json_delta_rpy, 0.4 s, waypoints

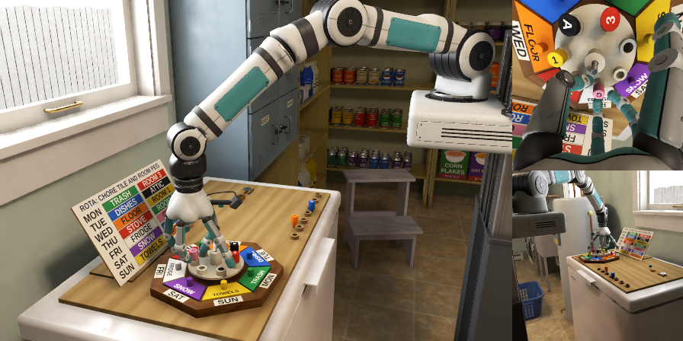R 589 438 79, 0 0 -100, 59 81 0, 32, tips 0 -24 147, 104 -34 136, 15 20 146, -14 19 147, -102 -33 138. Base. Camera 162 1226 568, 31 -89 -32, -94 -33 -1

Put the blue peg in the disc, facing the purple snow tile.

{"arm": {"position": {"x": -0.2, "y": -0.6, "z": 14.5}, "thumb": {"thumb_x": 0.0, "thumb_y": -0.2, "thumb_z": 0.0}, "index": {"index_x": 8.1, "index_y": -2.9, "index_z": -7.3}, "middle": {"middle_x": -1.6, "middle_y": -0.9, "middle_z": -0.1}, "ring": {"ring_x": -0.2, "ring_y": 0.9, "ring_z": 0.2}, "little": {"little_x": -10.0, "little_y": -3.0, "little_z": -8.0}}}
